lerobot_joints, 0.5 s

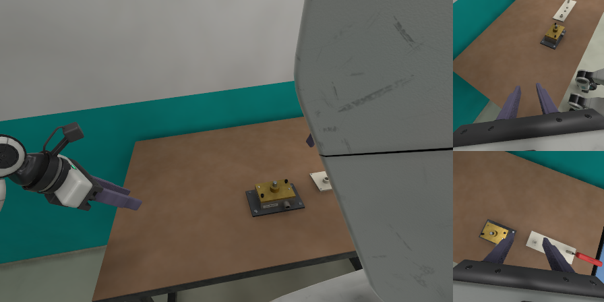R joints 86 44 -59 97 -102 103 39, 547 -231 191, 33 7 -94, 15 -99 -2, 78. L joints 56 60 -24 101 93 -98 157, 496 299 181, 30 -45 -85, -83 -56 0, 42. Torso joints 253. Base. Camera 76 136 586, 78 -15 -61, -24 -97 -8
{"right_j1.pos": 86.1, "right_j2.pos": 44.4, "right_j3.pos": -59.0, "right_j4.pos": 97.1, "right_j5.pos": -102.2, "right_j6.pos": 102.5, "right_j7.pos": 38.9, "right_grip.pos": 61, "left_j1.pos": 56.2, "left_j2.pos": 60.1, "left_j3.pos": -24.2, "left_j4.pos": 100.7, "left_j5.pos": 93.2, "left_j6.pos": -97.8, "left_j7.pos": 156.9, "left_grip.pos": 33, "t1.pos": 253.2, "forward.pos": 0.0, "left.pos": 0.0, "turn_left.pos": 0.0}

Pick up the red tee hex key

{"right_j1.pos": 95.6, "right_j2.pos": 50.8, "right_j3.pos": -71.1, "right_j4.pos": 76.5, "right_j5.pos": -94.2, "right_j6.pos": 106.6, "right_j7.pos": 25.8, "right_grip.pos": 77, "left_j1.pos": 56.2, "left_j2.pos": 60.6, "left_j3.pos": -24.9, "left_j4.pos": 100.7, "left_j5.pos": 93.5, "left_j6.pos": -97.1, "left_j7.pos": 156.7, "left_grip.pos": 33, "t1.pos": 255.4, "forward.pos": 0.0, "left.pos": 0.0, "turn_left.pos": 0.0}
